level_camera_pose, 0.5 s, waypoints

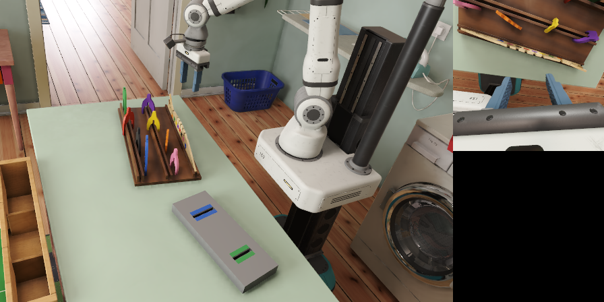R -28 554 1117, 0 100 1, -66 0 75, 55. Camera 770, 10 58 81, 99 -16 0
R493638529500600501434500575055

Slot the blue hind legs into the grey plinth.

R480644501500600500404500528030
